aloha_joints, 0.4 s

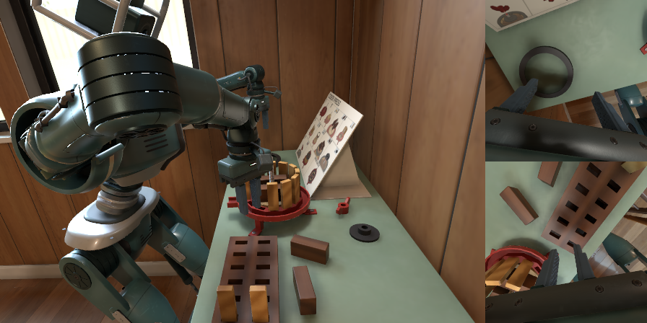R joints 114 28 -112 123 -77 70 -54, 337 -73 148, 0 1 -100, -60 -80 -1, 26. L joints 116 110 -103 128 -89 103 -2, 258 450 169, 1 -1 -100, -35 -94 1, 91. Torso joints 329. Base. Camera 487 -607 480, -26 89 -38, 97 24 -10
[2.017, 1.917, -1.793, 2.228, -1.559, 1.805, -0.026, 0.83, 1.984, 0.490, -1.949, 2.147, -1.350, 1.227, -0.951, 0.24, 0.329, 0.000, 0.000, 0.000]

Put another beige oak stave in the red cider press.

[2.016, 1.917, -1.795, 2.229, -1.562, 1.803, -0.026, 0.83, 1.985, 0.846, -2.055, 2.163, -1.429, 1.284, -1.755, 0.24, 0.330, 0.000, 0.000, 0.000]
